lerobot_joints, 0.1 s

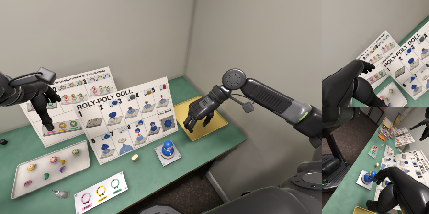R joints 29 66 -30 112 103 -79 -61, 340 -273 191, 0 0 -100, -4 100 0, 50, tips 15 14 124, 24 79 125, 6 79 125, -10 41 65, -21 40 59. L joints 87 54 -72 124 -117 90 -114, 440 195 342, 0 0 -100, -100 0 0, 96, tips 15 12 123, 21 -106 124, 4 -106 125, -13 -107 122, -28 -104 102. Torso joints 384. Base. Camera 67 -26 675, 64 -21 -74, -32 -95 0
{"right_j1.pos": 28.8, "right_j2.pos": 66.4, "right_j3.pos": -30.1, "right_j4.pos": 111.5, "right_j5.pos": 103.1, "right_j6.pos": -79.4, "right_j7.pos": -60.9, "right_grip.pos": 52, "right_thumb_x.pos": 15.0, "right_thumb_y.pos": 14.3, "right_thumb_z.pos": 124.2, "right_index_x.pos": 23.9, "right_index_y.pos": 78.9, "right_index_z.pos": 125.2, "right_middle_x.pos": 6.4, "right_middle_y.pos": 79.3, "right_middle_z.pos": 124.9, "right_ring_x.pos": -9.6, "right_ring_y.pos": 41.3, "right_ring_z.pos": 64.6, "right_little_x.pos": -21.3, "right_little_y.pos": 39.9, "right_little_z.pos": 58.7, "left_j1.pos": 87.2, "left_j2.pos": 54.5, "left_j3.pos": -71.6, "left_j4.pos": 123.8, "left_j5.pos": -116.8, "left_j6.pos": 89.9, "left_j7.pos": -114.4, "left_grip.pos": 100, "left_thumb_x.pos": 15.0, "left_thumb_y.pos": 12.0, "left_thumb_z.pos": 123.1, "left_index_x.pos": 21.1, "left_index_y.pos": -105.6, "left_index_z.pos": 124.2, "left_middle_x.pos": 4.0, "left_middle_y.pos": -106.2, "left_middle_z.pos": 125.3, "left_ring_x.pos": -12.6, "left_ring_y.pos": -106.9, "left_ring_z.pos": 121.5, "left_little_x.pos": -28.2, "left_little_y.pos": -104.4, "left_little_z.pos": 102.2, "t1.pos": 383.6, "forward.pos": 0.0, "left.pos": 0.0, "turn_left.pos": 0.0}

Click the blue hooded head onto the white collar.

{"right_j1.pos": 24.1, "right_j2.pos": 72.3, "right_j3.pos": -26.8, "right_j4.pos": 112.6, "right_j5.pos": 105.4, "right_j6.pos": -73.7, "right_j7.pos": -58.2, "right_grip.pos": 52, "right_thumb_x.pos": 15.1, "right_thumb_y.pos": 14.3, "right_thumb_z.pos": 124.2, "right_index_x.pos": 23.8, "right_index_y.pos": 78.8, "right_index_z.pos": 125.3, "right_middle_x.pos": 6.4, "right_middle_y.pos": 79.4, "right_middle_z.pos": 124.9, "right_ring_x.pos": -9.7, "right_ring_y.pos": 40.3, "right_ring_z.pos": 65.3, "right_little_x.pos": -21.3, "right_little_y.pos": 38.9, "right_little_z.pos": 59.7, "left_j1.pos": 87.2, "left_j2.pos": 54.4, "left_j3.pos": -71.6, "left_j4.pos": 123.8, "left_j5.pos": -116.8, "left_j6.pos": 89.9, "left_j7.pos": -114.4, "left_grip.pos": 100, "left_thumb_x.pos": 15.0, "left_thumb_y.pos": 11.9, "left_thumb_z.pos": 123.1, "left_index_x.pos": 21.1, "left_index_y.pos": -105.6, "left_index_z.pos": 124.2, "left_middle_x.pos": 4.0, "left_middle_y.pos": -106.2, "left_middle_z.pos": 125.3, "left_ring_x.pos": -12.6, "left_ring_y.pos": -106.9, "left_ring_z.pos": 121.5, "left_little_x.pos": -28.2, "left_little_y.pos": -104.4, "left_little_z.pos": 102.2, "t1.pos": 383.5, "forward.pos": 0.1, "left.pos": 0.1, "turn_left.pos": 0.0}
